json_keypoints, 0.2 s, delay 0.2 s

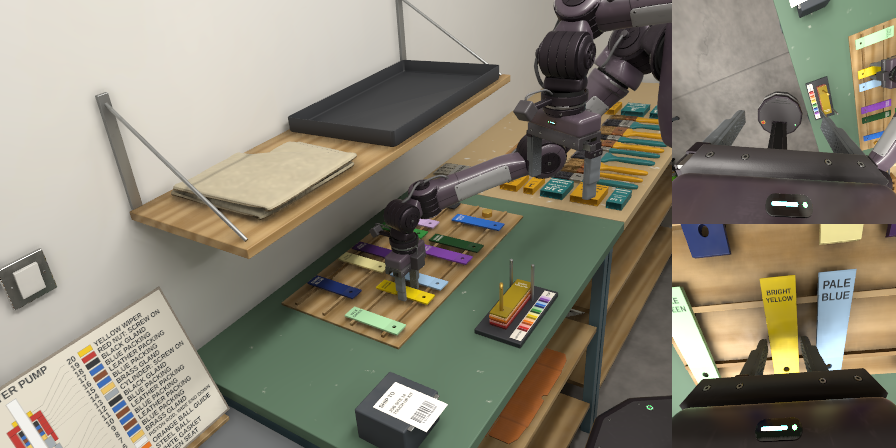R 586 -413 29, 0 0 -100, -91 -42 0, 47. L 512 -6 446, 0 0 -100, 0 -100 0, 110. Base. Camera 1224 687 909, -35 -81 -47, -88 45 -13
{"right": {"points": [585.5, -413.3, 148.9, 615.9, -399.0, 28.9, 555.3, -427.1, 28.8]}, "left": {"points": [512.4, -6.0, 565.8, 512.0, -70.7, 445.7, 512.2, 59.3, 446.0]}, "base": [0.0, 0.0, 0.000]}

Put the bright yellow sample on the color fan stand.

{"right": {"points": [585.8, -412.1, 149.1, 597.6, -406.7, 29.1, 573.3, -418.0, 29.2]}, "left": {"points": [512.1, -5.8, 565.9, 511.8, -70.5, 445.8, 511.9, 59.5, 446.1]}}
